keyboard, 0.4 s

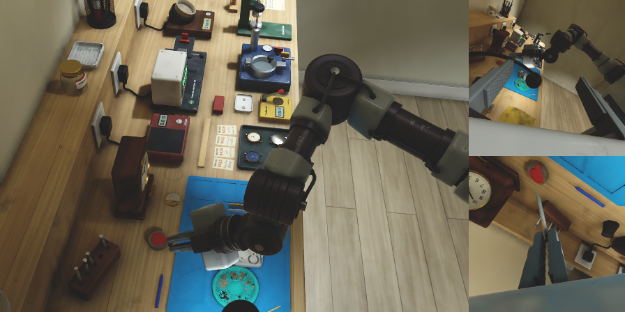R -63 835 481, -75 63 19, 32 60 -73, 7. L 17 631 122, 12 7 99, 94 -34 -9, 104. Camera 954, 6 76 65, 100 -7 0

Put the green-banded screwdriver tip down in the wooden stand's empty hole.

R> a30 s6 k11 e11 j6 x6
